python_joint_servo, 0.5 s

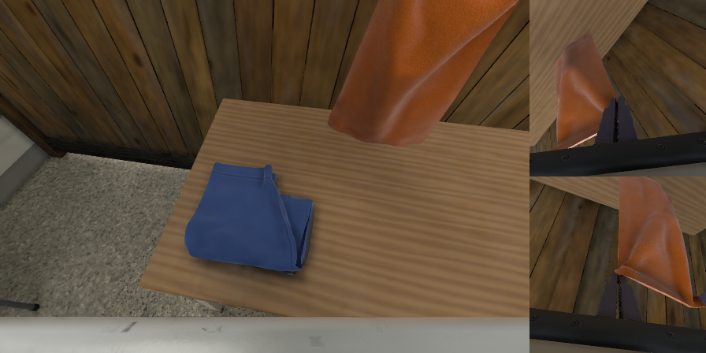R joints 89 71 -42 106 75 -88 27, 544 -397 1293, 81 3 -58, -4 100 0, 5. L joints 120 -15 -79 47 80 -78 12, 588 -182 1294, 64 -28 -71, 68 65 35, 3. Torso joints 391. Base. Head 0 55. Camera 142 0 1350, 58 0 -81, 0 -100 0
right.servo_j([1.560, 1.233, -0.739, 1.845, 1.307, -1.538, 0.465])
right.gripper.move(0.005)
left.servo_j([2.093, -0.259, -1.382, 0.821, 1.400, -1.357, 0.210])
left.gripper.move(0.003)
torso.move(0.391)
base.move(0.000, 0.000, 0.000)
head.move(0.001, 0.952)

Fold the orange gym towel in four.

right.servo_j([1.558, 1.234, -0.737, 1.848, 1.305, -1.539, 0.466])
right.gripper.move(0.003)
left.servo_j([2.094, -0.255, -1.388, 0.826, 1.402, -1.353, 0.215])
left.gripper.move(0.002)
torso.move(0.393)
